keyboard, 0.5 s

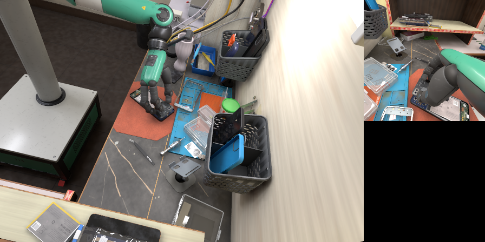R 31 561 500, 35 89 -29, -52 -7 -85, 38, tips 23 30 153, 30 81 153, 6 95 156. Camera 617, 13 78 61, 99 -17 0

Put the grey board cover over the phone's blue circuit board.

> d1 f7 w8 e3 x15
